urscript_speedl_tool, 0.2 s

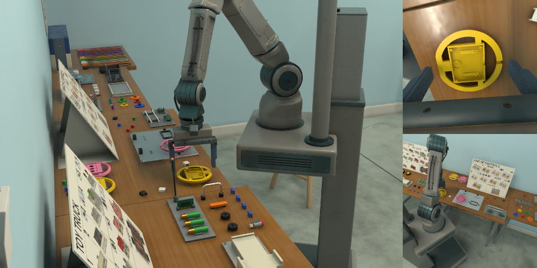R -42 630 1340, 0 100 -1, -98 0 -17, 110. Base. Camera 674, -1 37 93, 100 3 0

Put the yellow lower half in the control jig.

speedl(in_tool([-0.003, 0.000, 0.056, 0.00, 0.00, 0.00]), a=5)
rq_move(0)
set_base([0.000, 0.000, 0.00])
